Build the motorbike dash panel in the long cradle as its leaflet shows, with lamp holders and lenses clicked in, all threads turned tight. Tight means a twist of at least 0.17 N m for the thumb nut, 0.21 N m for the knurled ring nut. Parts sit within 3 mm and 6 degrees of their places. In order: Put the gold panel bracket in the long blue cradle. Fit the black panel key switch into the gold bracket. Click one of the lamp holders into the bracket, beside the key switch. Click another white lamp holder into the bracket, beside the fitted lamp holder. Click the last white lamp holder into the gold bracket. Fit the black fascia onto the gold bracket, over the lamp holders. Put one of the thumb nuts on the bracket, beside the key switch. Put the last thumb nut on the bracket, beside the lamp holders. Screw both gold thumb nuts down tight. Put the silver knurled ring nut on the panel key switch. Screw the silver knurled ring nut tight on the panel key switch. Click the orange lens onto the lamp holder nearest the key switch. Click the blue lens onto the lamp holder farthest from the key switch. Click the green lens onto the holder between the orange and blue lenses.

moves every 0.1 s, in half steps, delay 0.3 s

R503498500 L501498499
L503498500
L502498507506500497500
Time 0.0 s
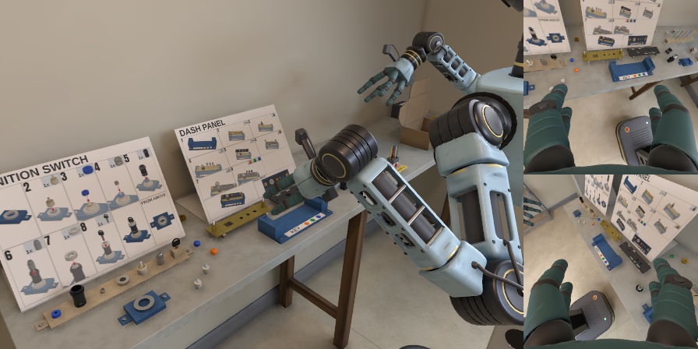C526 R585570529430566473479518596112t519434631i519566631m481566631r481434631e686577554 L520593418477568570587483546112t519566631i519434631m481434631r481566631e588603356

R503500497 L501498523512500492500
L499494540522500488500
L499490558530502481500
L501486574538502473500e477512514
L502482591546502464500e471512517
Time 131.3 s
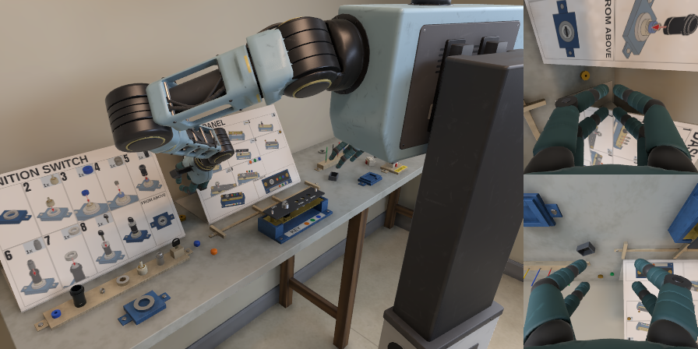C526 R569627540462584539428500430063t518460631i519540631m481539631r481461631e655572480 L446623486451570552452429551005t519510631i519490631m481490631r481511631e451547393

L490516529
L505508524
L514504521
L519500517
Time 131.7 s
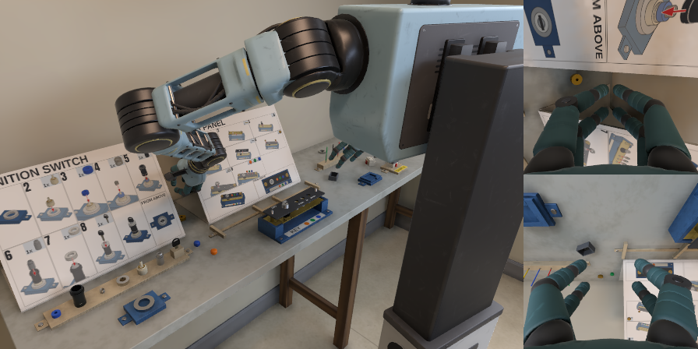C526 R569627541462584539428500430063t518460631i519540631m481539631r481461631e655572480 L441628493451571551452429552005t519510631i519490631m481490631r481511631e452550399

L519498517
L522498517
L521498516
L515498511
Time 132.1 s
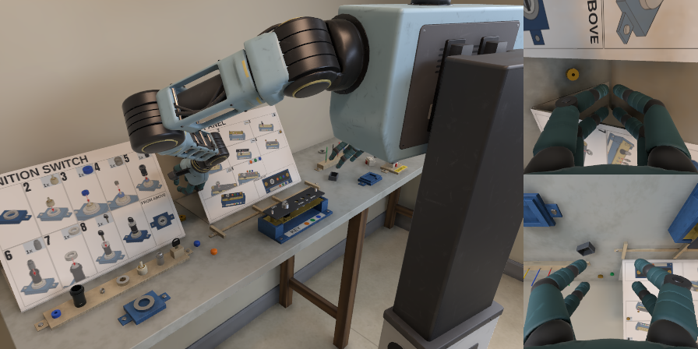C526 R569627540462584539428500430063t518460631i519540631m481539631r481461631e655572480 L442629496451571551452429551005t519510631i519490631m481490631r481511631e454552403

hold
hold
hold
L501500499
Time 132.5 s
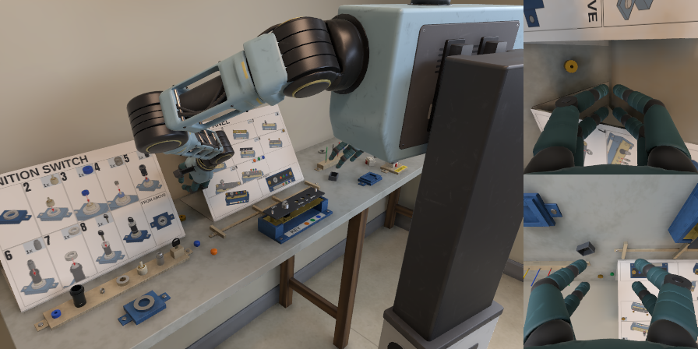C526 R569627541462584539428500430063t518460631i519540631m481539631r481461631e655572480 L445629499451571551452429551005t519510631i519490631m481490631r481511631e455553406

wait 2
L485498481
L467498465
L455498454
L454498453
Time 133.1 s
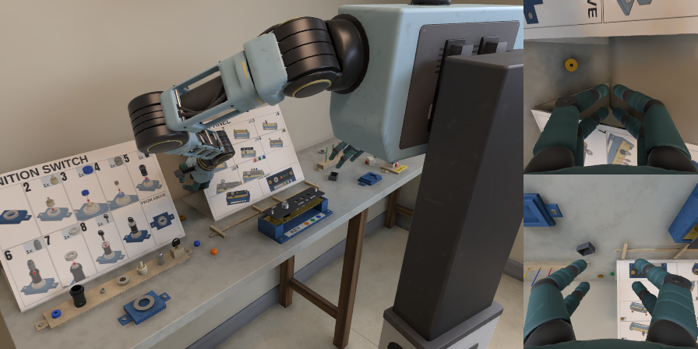C526 R569627540462584539428500430063t518460631i519540631m481539631r481461631e655572480 L446629499451571552452429551005t519510631i519490631m481490631r481511631e455553406

L460498461
L467498468
L475500474
L476500476
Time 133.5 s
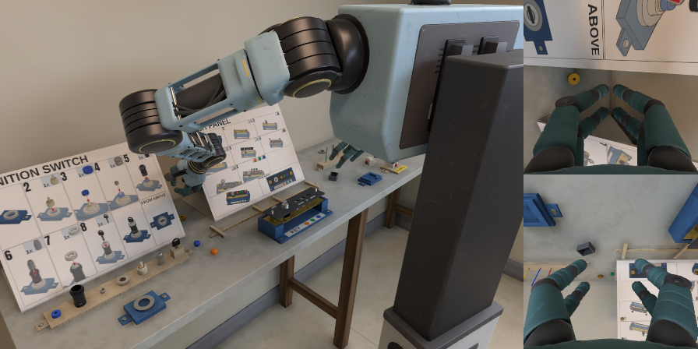C526 R569627541462584539428500430063t518460631i519540631m481539631r481461631e656572480 L440629494451571552452429551005t519510631i519490631m481490631r481511631e453551400

L476500476
L476498473
L477498474t500500501
L477498474
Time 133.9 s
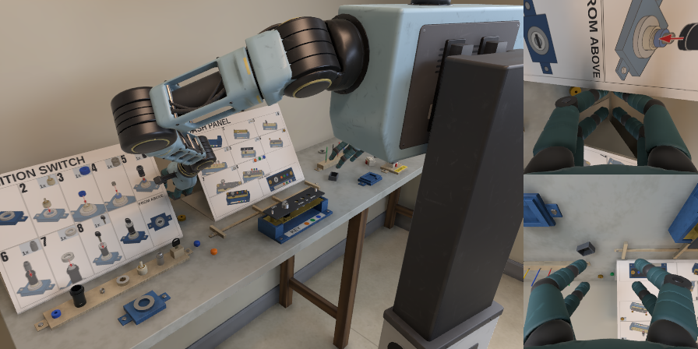C526 R569627541462584539428500430063t518460631i519540631m481539631r481461631e655572480 L434629488451570552452429551005t519510631i519490631m481490631r481511631e452549396

L485500484
L492498490
L510496498
L524490500i500499500
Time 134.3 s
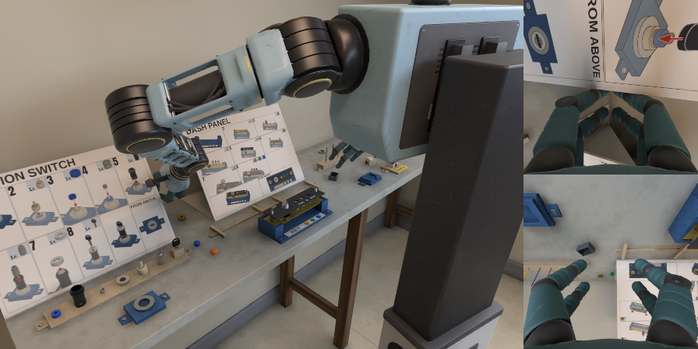C526 R569627540462584539428500430063t518460631i519540631m481539631r481461631e655572480 L430629484451570552452429551005t519511631i519490631m481490631r481511631e451547392

L538482494
L542476484t500500499
L539476478i500501500
L532478480
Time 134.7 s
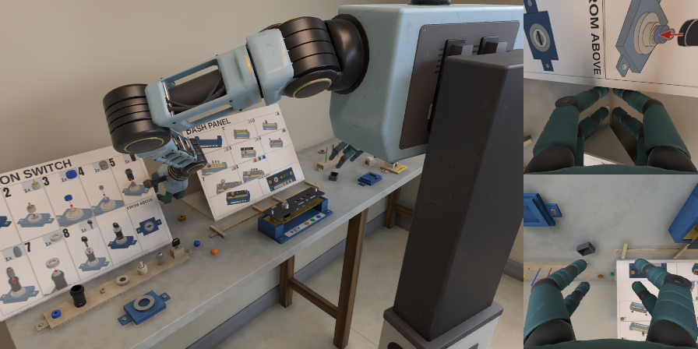C526 R569627540462584539428500430063t518460631i519540631m481539631r481461631e655572480 L430628483451571551452429551005t519511632i519490631m481490631r481511631e451547392

L521486486
L510492492
hold
Li500499500
